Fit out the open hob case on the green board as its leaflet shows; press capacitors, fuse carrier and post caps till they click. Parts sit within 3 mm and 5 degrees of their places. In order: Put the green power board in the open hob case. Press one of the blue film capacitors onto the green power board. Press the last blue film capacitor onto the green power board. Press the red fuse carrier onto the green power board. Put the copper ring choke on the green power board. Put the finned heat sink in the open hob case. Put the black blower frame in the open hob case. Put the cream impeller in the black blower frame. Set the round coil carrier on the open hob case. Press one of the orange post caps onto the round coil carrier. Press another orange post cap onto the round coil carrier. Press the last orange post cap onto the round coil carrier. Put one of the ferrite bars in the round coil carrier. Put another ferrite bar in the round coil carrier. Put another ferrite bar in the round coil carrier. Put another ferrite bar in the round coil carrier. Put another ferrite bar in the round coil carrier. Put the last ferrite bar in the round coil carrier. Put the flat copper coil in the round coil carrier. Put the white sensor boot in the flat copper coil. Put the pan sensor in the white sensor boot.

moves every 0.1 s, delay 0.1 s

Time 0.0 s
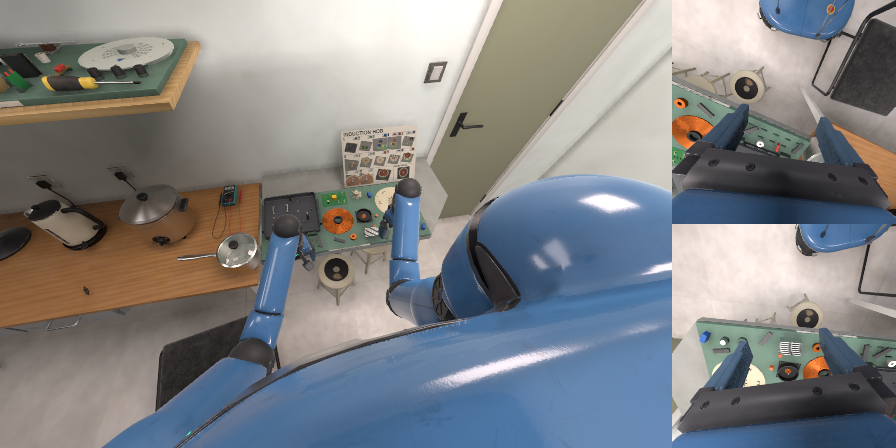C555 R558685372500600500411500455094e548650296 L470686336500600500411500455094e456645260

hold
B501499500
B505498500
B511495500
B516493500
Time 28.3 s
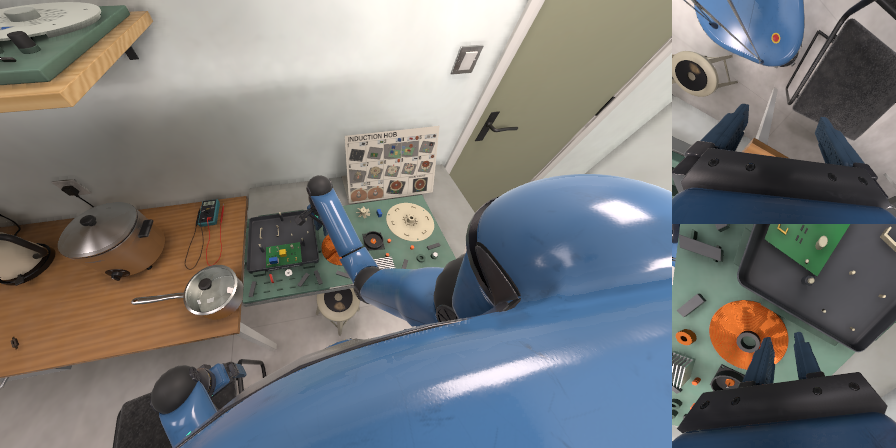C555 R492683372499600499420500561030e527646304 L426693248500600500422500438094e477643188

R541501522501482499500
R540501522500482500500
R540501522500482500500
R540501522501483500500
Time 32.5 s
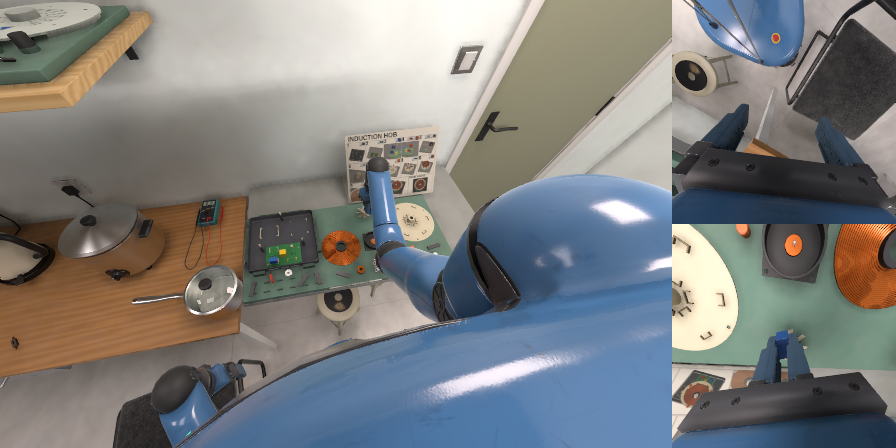C555 R535686398500600501410500457015e542639319 L426693248500600500422500438094e477643188

R454496480499482500500
R454496481500482500500
R454496481500482500500
R454495481499481501500
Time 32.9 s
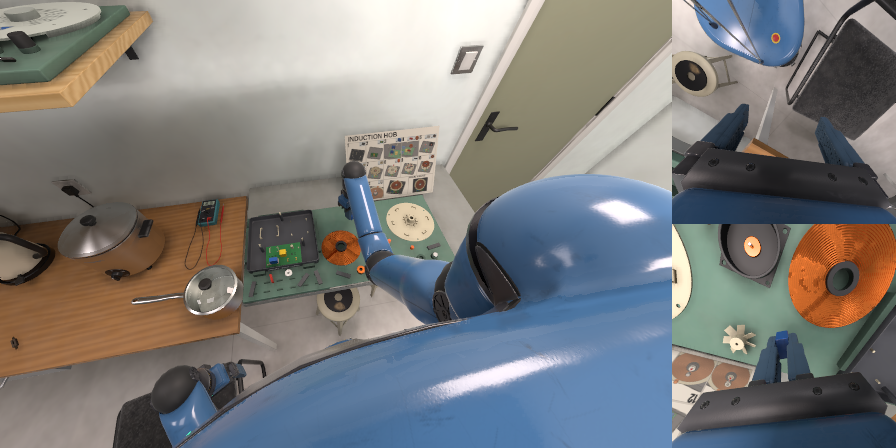C555 R514684389501600501425501434015e535642313 L426693248500600500422500438094e477643187

R455496480499482501500
R455496480500482500500
R454495481500482500500
R454495481499482500500
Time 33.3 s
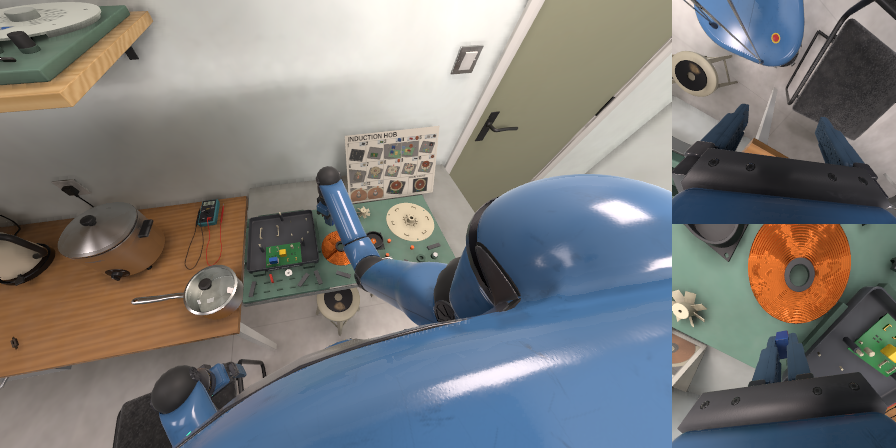C555 R492682379501600500450501414015e525643309 L426693248500600500422500438094e477643187

R455496480499482500500
R455496481500482501500
R454495481500482501500
R454495480500482500500
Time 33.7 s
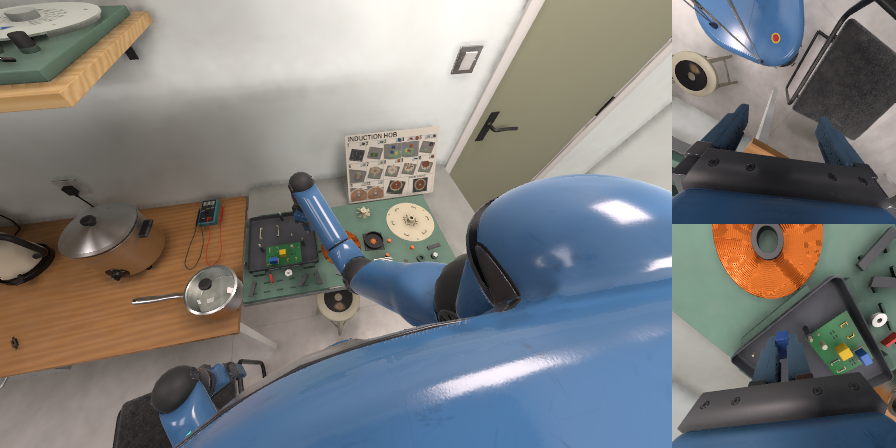C555 R474681372501600500472500404015e519641308 L426693248500600500422500438094e477643187

R454495480500482500500
R454496481500482501500
R455501481500482501500
R457508482499483500500
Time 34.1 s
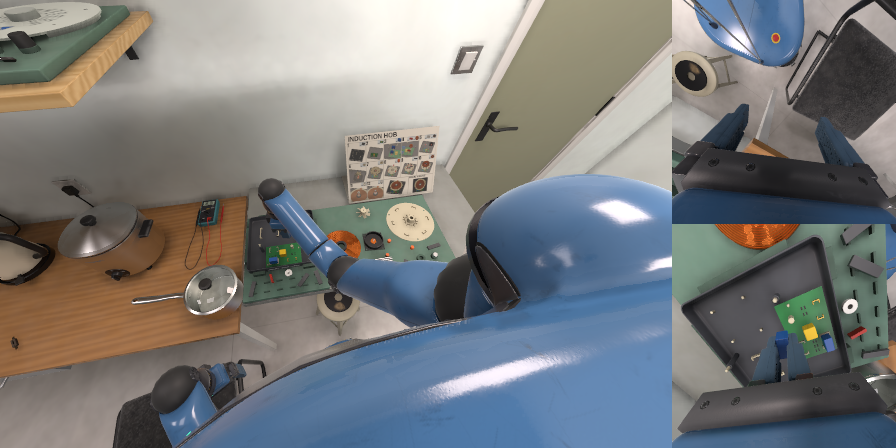C555 R454679363501600500499500400015e509638307 L426693248500600500422500438094e477643188

R467519486499487500500
R479528491500491501500
R491525496
R498516499
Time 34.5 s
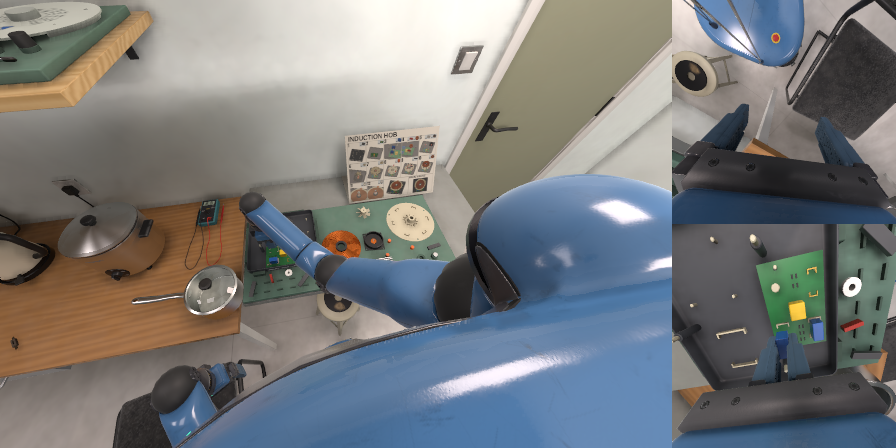C555 R441688357501600499517499402015e502634306 L426693248500600500422500438094e477643188

R501508500
hold
hold
hold
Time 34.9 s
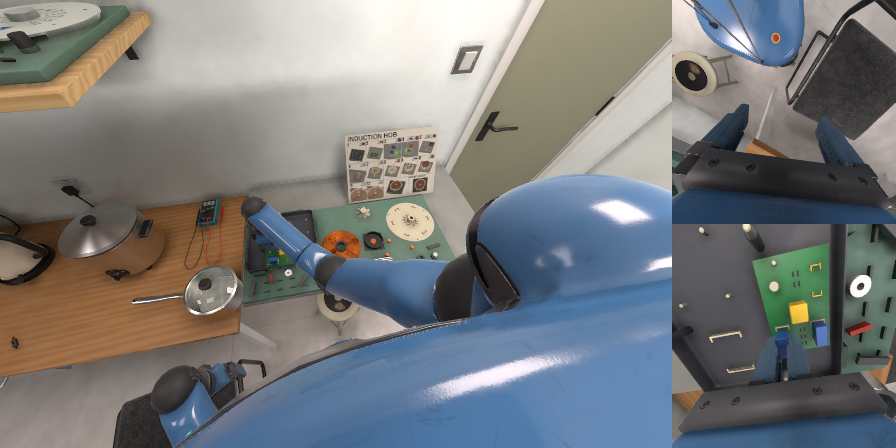C555 R441691358500600500517500401015e502634306 L426693248500600500422500438094e477643188

R500503500
R500506500
R500507500
R500506500
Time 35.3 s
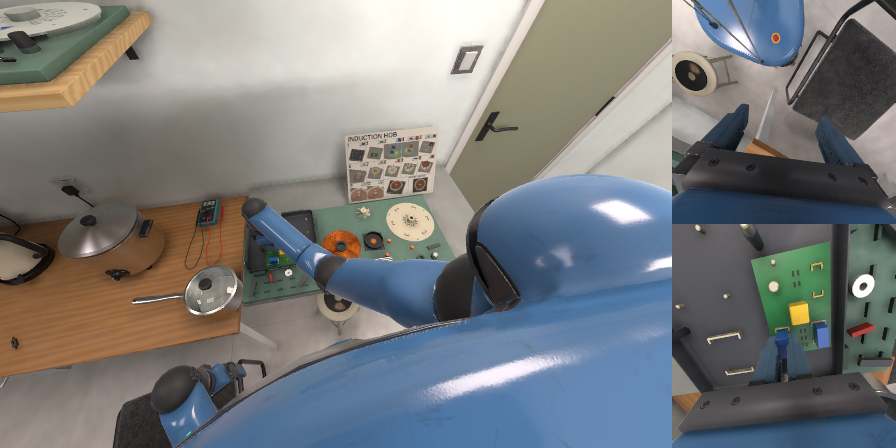C555 R441693358500600500517500401015e502634306 L426693248500600500422500438094e477643188

R500505499
R500504499
hold
hold
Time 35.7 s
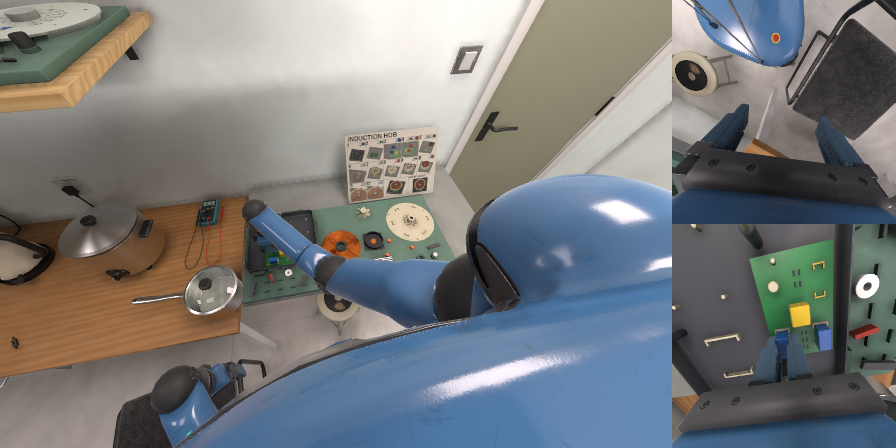C555 R441695358501600500517500401015e501634306 L426693248500600500422500438094e477643188

hold
R499502499
R499501499
R499501499
R499500499
hold
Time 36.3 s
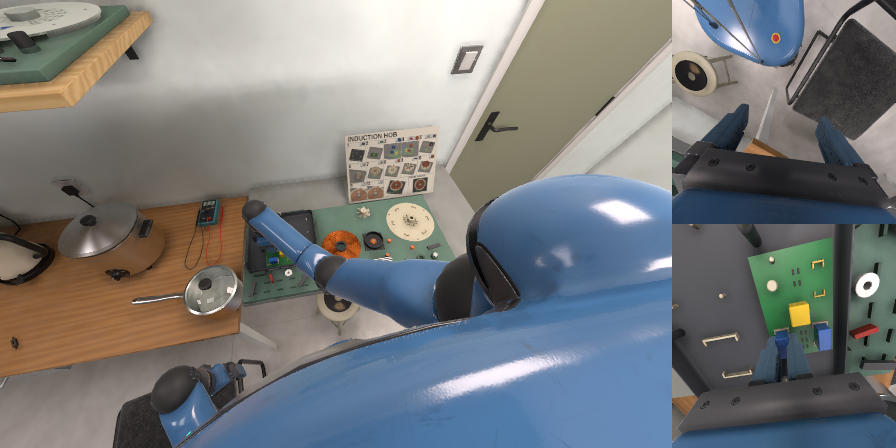C555 R441695357501600500517500401015e502634306 L426693248500600500422500438094e477643187

R498499499
hold
hold
R499500500
R500501500
